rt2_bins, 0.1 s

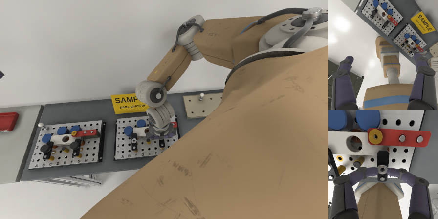R 217 -216 73, 0 -1 -100, -68 -73 0, 15, tips 0 -18 130, 0 14 130. L 402 77 527, 0 0 -100, 0 -100 0, 126, tips 0 75 146, 0 -74 147. Base. Head -49 60. Camera 59 -52 723, 33 -37 -87, -75 -66 0

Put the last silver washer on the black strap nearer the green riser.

0 128 128 126 128 128 128 254 128 128 128 128 128 128 128 128 128 128 128 128 0 128 128 128 128 128 128 128 128 128 128 128
